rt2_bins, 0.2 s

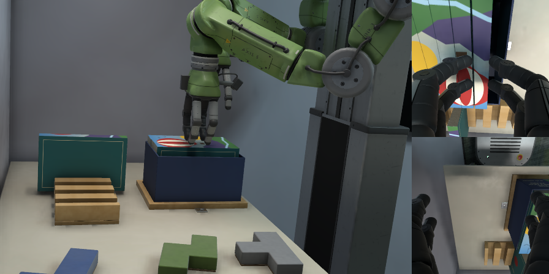R 200 -190 205, 0 0 -100, -4 100 0, 126, tips 18 -74 147, 18 74 147, -18 74 147, -18 -74 147. L 298 35 152, 0 -4 -100, 2 100 -4, 21, tips 19 18 146, 18 -19 146, -18 -18 146, -18 19 146. Camera 617 1116 372, -29 -94 -19, -96 28 9

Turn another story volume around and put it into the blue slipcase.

0 128 128 128 128 128 128 0 128 128 128 128 128 128 128 128 128 128 128 128 147 123 134 133 128 130 195 128 133 128 128 123 128 128 123 128 128 132 128
